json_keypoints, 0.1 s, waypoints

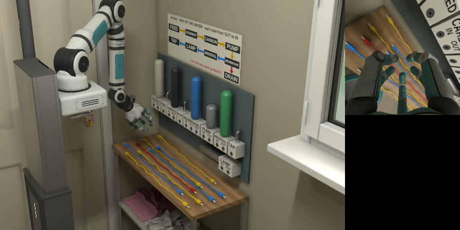R 491 181 971, 63 3 -77, -2 -100 -6, 39, tips 0 -28 147, 27 -8 147, 16 22 147, -16 22 147, -27 -8 147. Base. Camera -578 -1834 1956, 48 79 -38, 85 -52 -1
{"arm": {"points": [415.4, 177.1, 1064.2, 491.6, 211.0, 972.9, 490.7, 151.7, 969.4], "thumb": [0.0, -27.9, 146.6], "index": [26.6, -8.4, 146.9], "middle": [16.2, 22.4, 146.9], "ring": [-16.2, 22.4, 146.9], "little": [-26.7, -8.5, 146.8]}, "base": [0.0, 0.0, 0.000]}

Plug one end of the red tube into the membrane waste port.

{"arm": {"points": [434.3, 204.6, 1052.4, 487.6, 241.8, 947.1, 501.7, 183.0, 950.9], "thumb": [0.0, -28.0, 145.8], "index": [26.9, -8.5, 147.0], "middle": [16.3, 22.7, 147.0], "ring": [-16.4, 22.6, 147.0], "little": [-26.5, -8.8, 147.0]}, "base": [-0.2, 0.0, 0.001]}
